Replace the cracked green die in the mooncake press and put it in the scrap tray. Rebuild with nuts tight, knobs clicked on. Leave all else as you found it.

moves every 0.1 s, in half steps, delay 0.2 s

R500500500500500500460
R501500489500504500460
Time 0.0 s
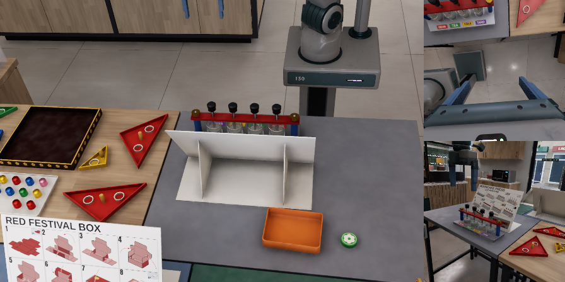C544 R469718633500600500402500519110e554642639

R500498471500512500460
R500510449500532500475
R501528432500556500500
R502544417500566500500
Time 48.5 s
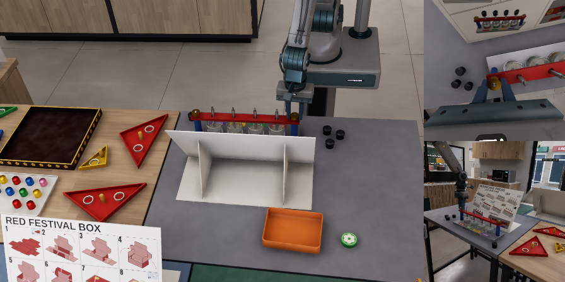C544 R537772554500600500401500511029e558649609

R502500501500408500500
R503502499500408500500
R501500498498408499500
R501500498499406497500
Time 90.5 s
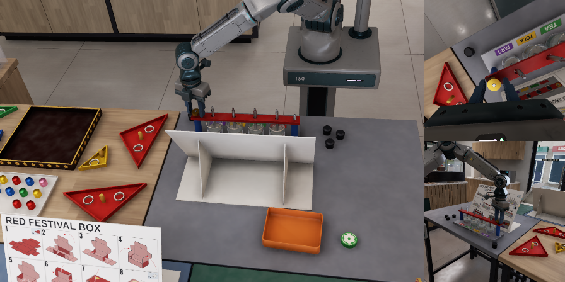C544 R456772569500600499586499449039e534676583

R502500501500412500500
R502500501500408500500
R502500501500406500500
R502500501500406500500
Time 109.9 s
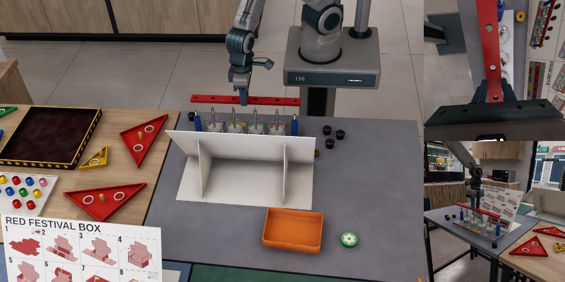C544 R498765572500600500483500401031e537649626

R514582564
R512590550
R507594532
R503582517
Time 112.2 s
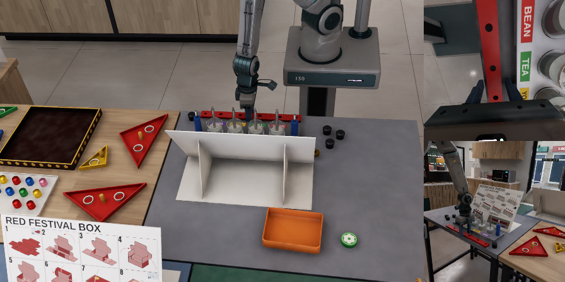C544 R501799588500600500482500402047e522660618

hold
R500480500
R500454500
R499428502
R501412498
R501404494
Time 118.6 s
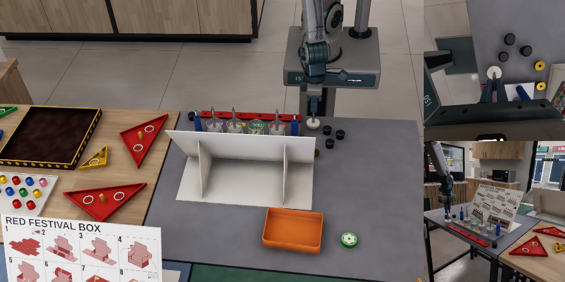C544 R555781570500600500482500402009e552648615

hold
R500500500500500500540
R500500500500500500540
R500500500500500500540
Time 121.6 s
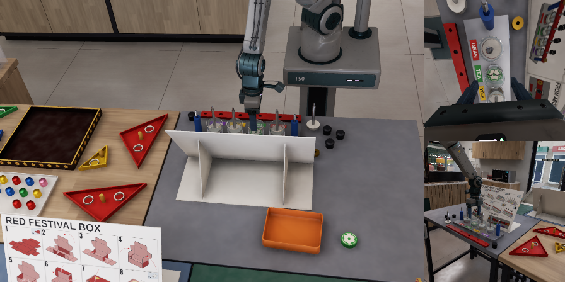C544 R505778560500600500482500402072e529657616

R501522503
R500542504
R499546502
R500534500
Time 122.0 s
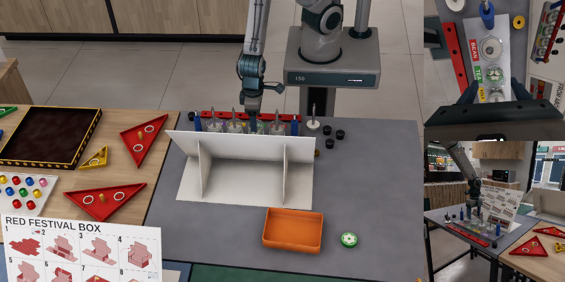C544 R505783560500600500482500402072e527659614

R502518501
hold
hold
hold
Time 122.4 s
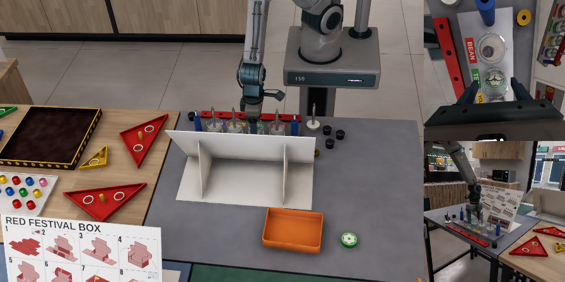C544 R505787560500600500482500402072e525661611

R500500500500498500460
R500500500500498500460
R500500500500500500460
R500500500500502500490
R500500500500500500490
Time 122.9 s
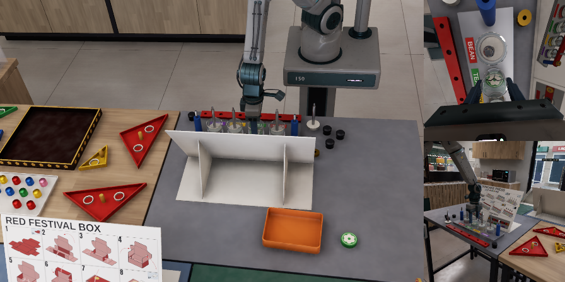C544 R505787560500600500483500401052e525661611

R500500500500500500490
hold
hold
hold
hold
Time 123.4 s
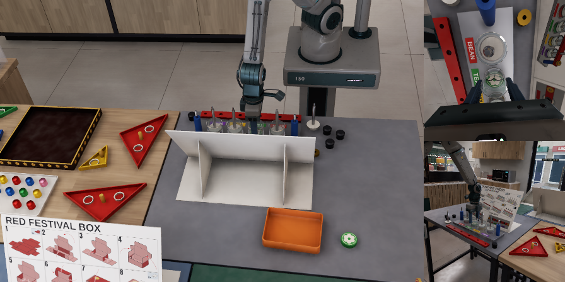C544 R505787560500600500483500402052e525661611

R500480500
R500458500
R500432500
R500416500
R503402499
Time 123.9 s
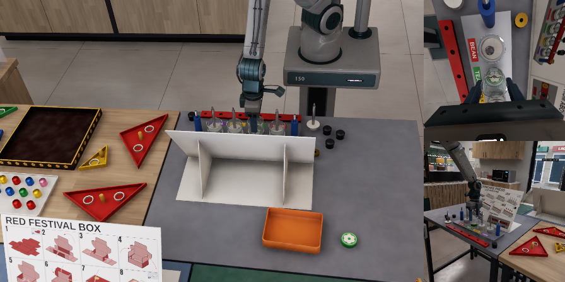C544 R505779560500600500483500402052e528657615

R510398498
R532404493
R557418487
R578444484
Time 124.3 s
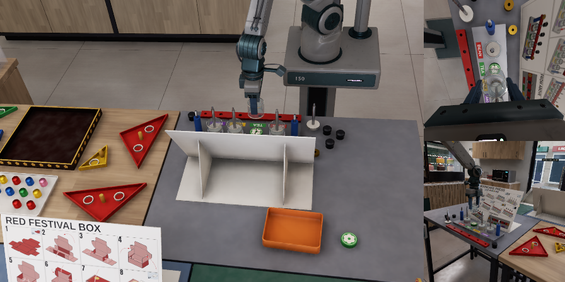C544 R508758560500600500482500402052e539649624

R595470481
R604486481
R606496482
R606506482
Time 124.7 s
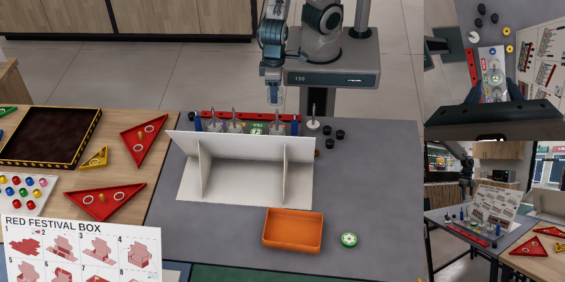C544 R527750556500600500483500402052e551645626

R600520481
R583548484
R563574488
R537594493e462528440
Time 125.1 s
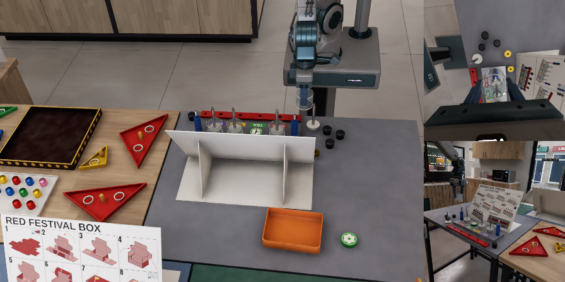C544 R548755552499600500482500402052e555645623

R516604499
R504608502
R499604502
R499586502
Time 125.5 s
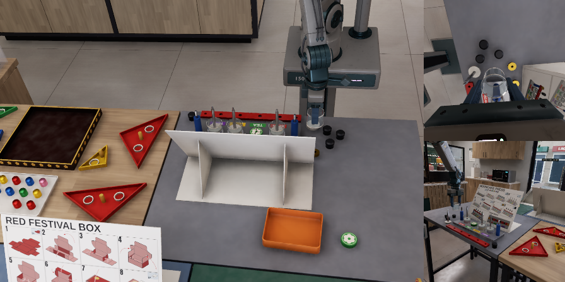C544 R553777551500600500483500402052e547652608

R499564502
R500540500
R500524500
R499512502
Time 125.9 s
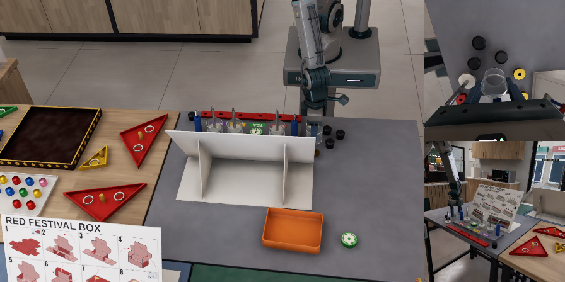C544 R553791551500600500483500402052e544659597

R499504502502500501500
hold
hold
R500500500500500500500
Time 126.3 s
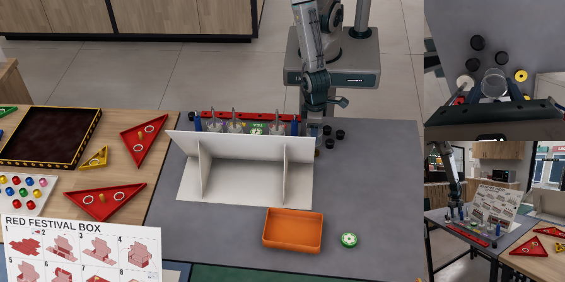C544 R553792551500600500483500402052e544660596

hold
hold
hold
R500500500500500500520
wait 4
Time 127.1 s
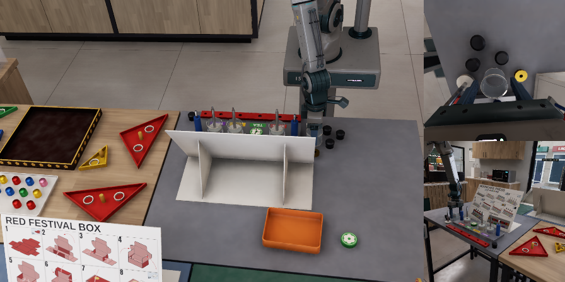C544 R553792551500600500483500402072e544660597

hold
R500484500
R500464500
R497440501
R496424500
R488418501
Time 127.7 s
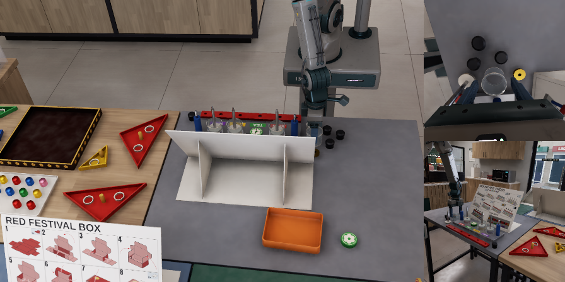C544 R553787551500600500483500402072e545656602

R484422501
R484438501
R488458503
R493480501
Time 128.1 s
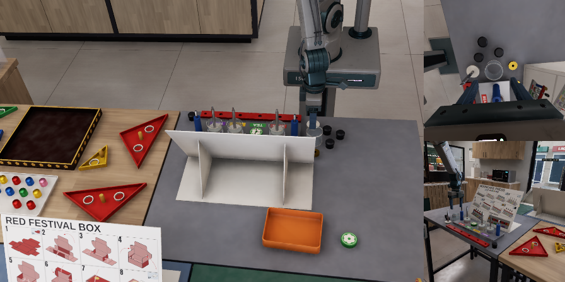C544 R551770552500600499483499402072e548649614

hold
hold
hold
R492480503500512496481
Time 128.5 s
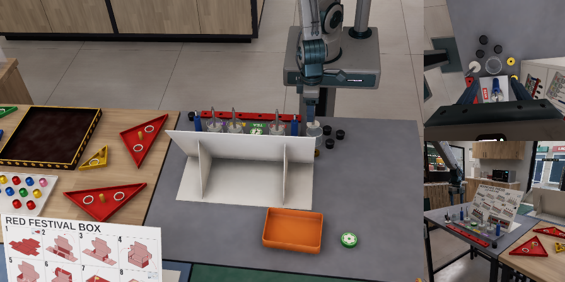C544 R549767552500600500483500402072e549648616

R482462505500526491500
R461464508495542487500
R441478512492554485500
R420490515493560483500
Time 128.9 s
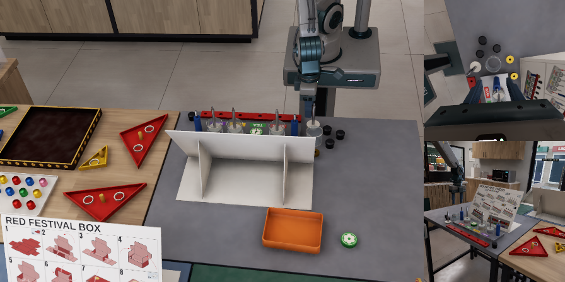C544 R547762553504600499470500405053e550647621

R407496518490560484500
R403498518487560485500
R403498518486560487500
R405502517485562489500
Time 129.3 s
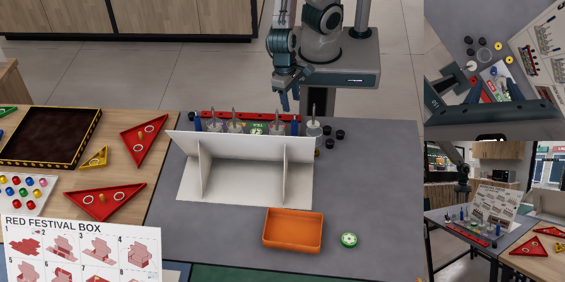C544 R529760556513598487432500426053e545646627

R411512515482564491500
R431538509481562493500
R455566505482560496500
R477586498483558499500
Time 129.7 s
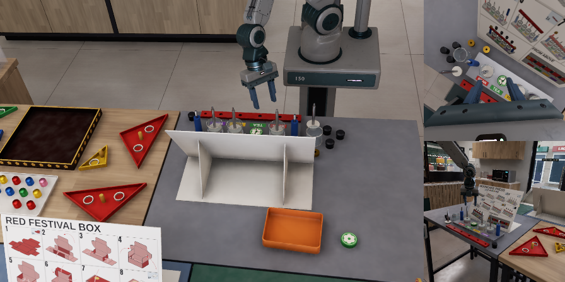C544 R510761559511594469406500465053e539648631

R490590497483556499500
R496576500487546500500
R497554501490532502500
R501526498495516502500
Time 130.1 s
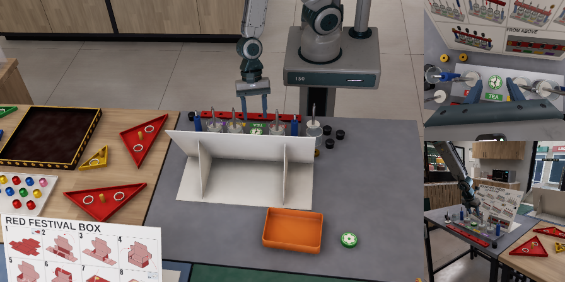C544 R505779559498589455400501506053e523655631

hold
hold
hold
hold
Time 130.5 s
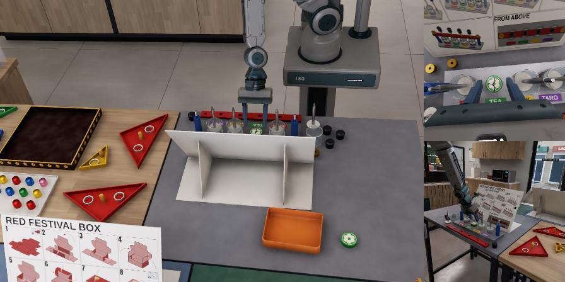C544 R505784559492588453401500517053e518658632

R501520498
R504538497
R501540498
R502530501
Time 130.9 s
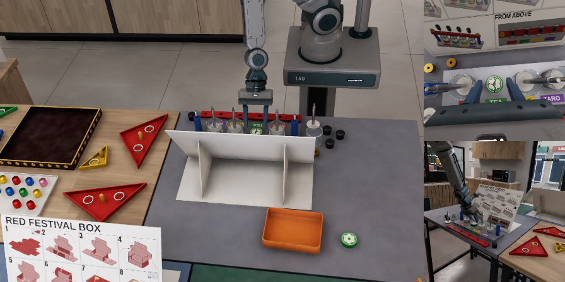C544 R505788559492588453401500517053e514662631

R502516501
hold
hold
hold
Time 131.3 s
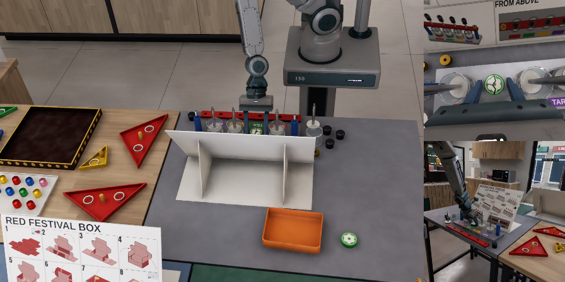C544 R505792559492588453401500517053e510665631

R500500500500500500460
R500500500500500500460
R500500500500500500490
R500500500500500500490
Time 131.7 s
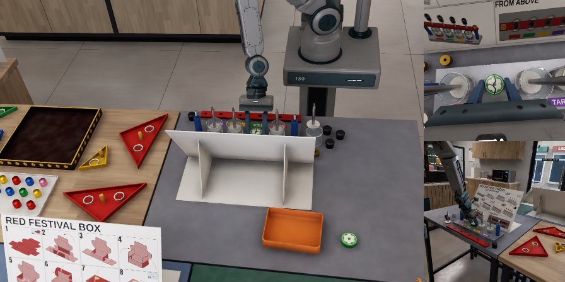C544 R505792559492588453401500517044e510665631

R500500500500500500490
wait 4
R500478500
R500454500
R500426500
R500408500
R499394497
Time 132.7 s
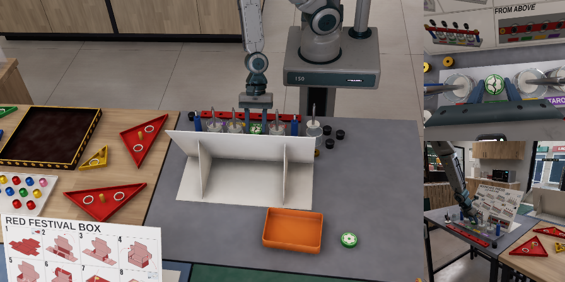C544 R505786559492588453401500517044e519658632

R504392495500502500500
R525402485500508500500
R545420475500514500500
R549452472500520500500
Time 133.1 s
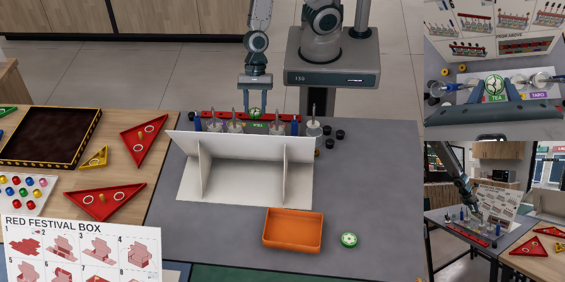C544 R506763558491588453402500518044e545645634

R543484474500522500500
R538498476500524500500
R540500477500526500500
R544500477500526500500
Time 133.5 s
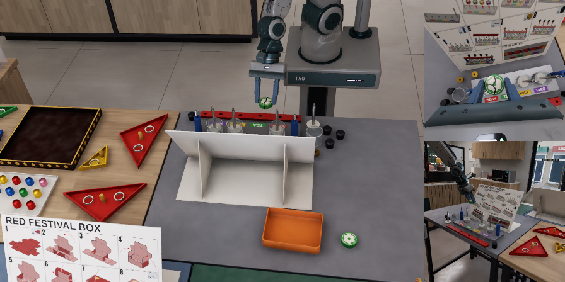C544 R516755553484588455405500532044e558642632

R545502475500524500500
R545504475500522500500
R545504475500522500500
R553504472500524500500
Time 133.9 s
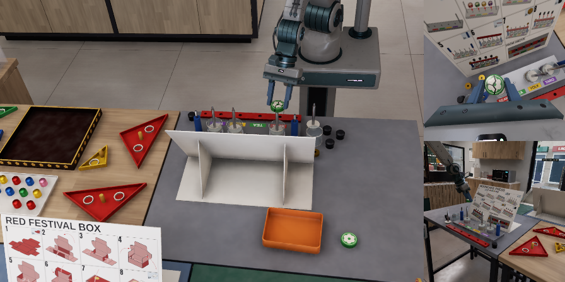C544 R525755548477588458413500549044e565642628

R565504467500530500500e526506468
R574506460499536502500
R581508455499542502500
R588510451500546500500
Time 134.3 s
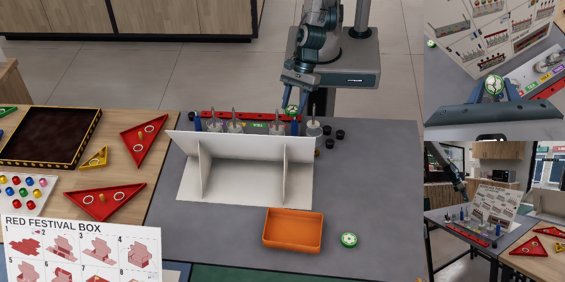C544 R537756541469588464424500565044e571643621

R585512443500552500500
R579516436500556500500
R568522426500554500500
R553526417498548499500
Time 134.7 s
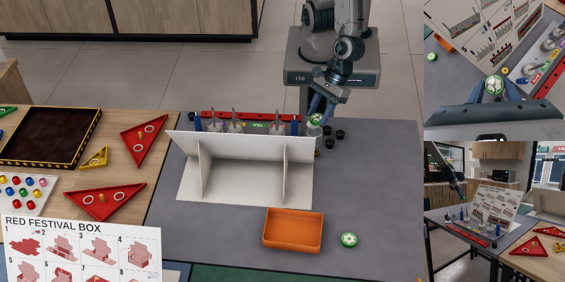C544 R555758530457588477452500588044e581650606

R533530407498542499500
R515534403498536499500
R498536402500532500500
R485536402500532500500
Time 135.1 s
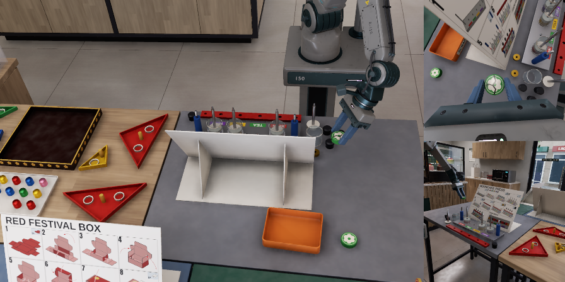C544 R565764511453588493486500599044e589665584

R478536403497530501500
R474536406497528501500
R477528423498524499500
R484520446498516499500
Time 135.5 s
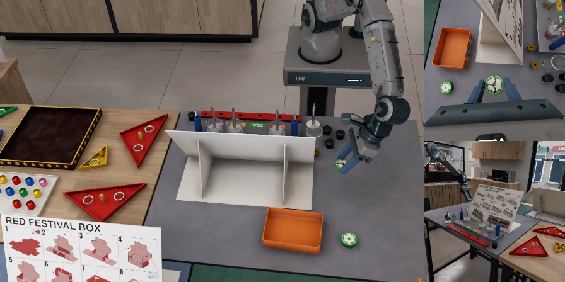C544 R562771491452588505510500600044e588688565

R491508472497508501500
hold
R498500499500500500500
hold
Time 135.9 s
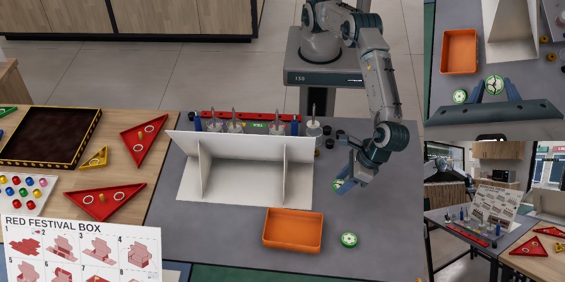C544 R559775481453588510520500598044e586700559

hold
hold
R500498500 B501500500
B510500500
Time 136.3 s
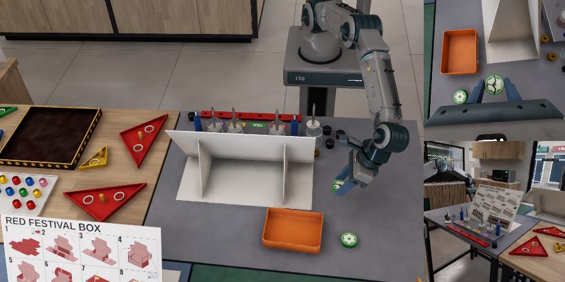C544 R559775481453588510520500598044e586700559

B525500500
B540500501
B547500501
B546500501
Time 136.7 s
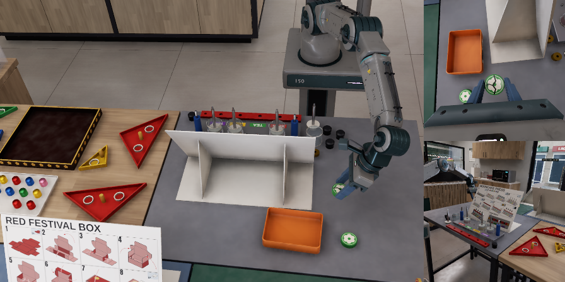C544 R557775472453588510520500598044e584700550

B536500501
B520500501
hold
hold
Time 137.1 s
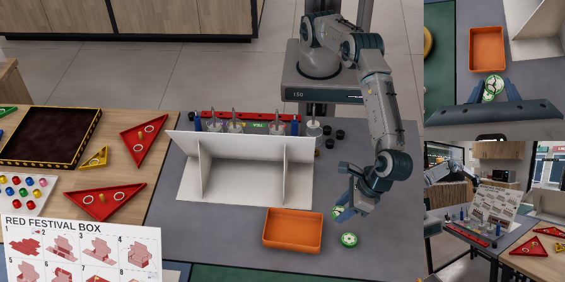C544 R554776456453588510520499598044e581700535

hold
hold
hold
hold
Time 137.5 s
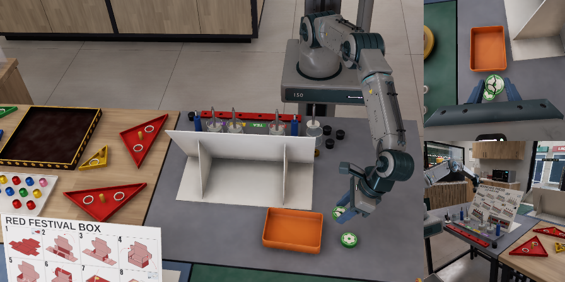C544 R555775456453588510520500598044e581700535

R478508500
R455516501500502500500
R435522502500504500500
R426526502500504500500
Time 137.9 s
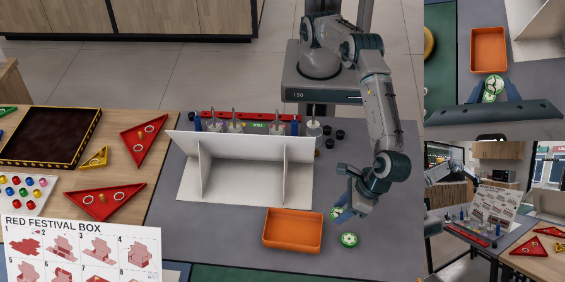C544 R550777457453588510521500598044e579701535

R423532503500506500500
R430536502
R453544500
R478552500
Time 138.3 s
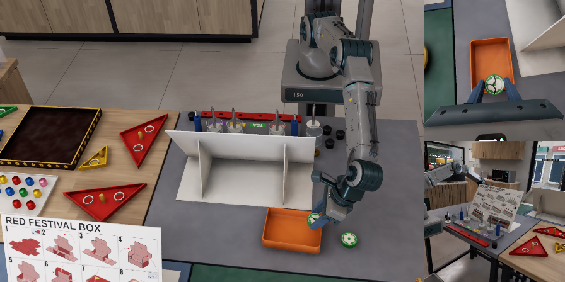C544 R534783457454588512524500597044e571704533

R494550499
R500542500
R502528501
R502518501
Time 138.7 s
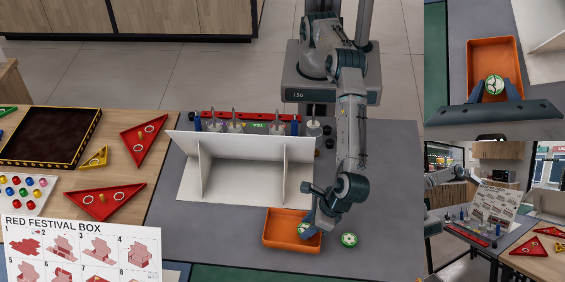C544 R531794457453588512524500597044e570710531

R500508500
hold
hold
R500500500500500500500
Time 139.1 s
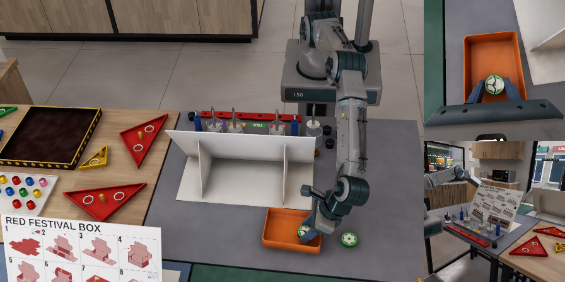C544 R532795457453588511524500597044e570711531

hold
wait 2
R500502500500500500523
hold
hold
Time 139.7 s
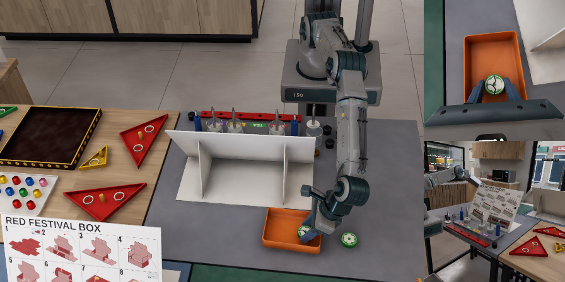C544 R532795457453588511524501597053e570711531

hold
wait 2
R500478500
R500456500501498498500
R511448496500488496500
